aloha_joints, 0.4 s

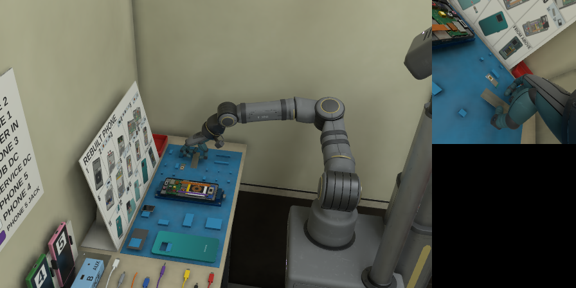R joints 90 68 86 101 99 -47 -165, 508 -229 12, -1 -5 -100, 100 -4 -1, 15, tips 14 20 90, 14 59 91, 5 36 62. Torso joints 416. Base. Camera 265 979 928, 12 -81 -57, -99 -16 3
[1.575, 1.192, 1.501, 1.759, 1.734, -0.821, -2.886, 0.19, 0.014, 0.020, 0.090, 0.014, 0.059, 0.091, 0.005, 0.036, 0.062, 0.416, 0.000, 0.000, 0.000]

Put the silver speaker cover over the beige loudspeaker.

[1.577, 1.195, 1.493, 1.767, 1.721, -0.808, -2.887, 0.20, 0.013, 0.020, 0.090, 0.014, 0.059, 0.091, 0.005, 0.036, 0.062, 0.416, 0.000, 0.000, 0.000]
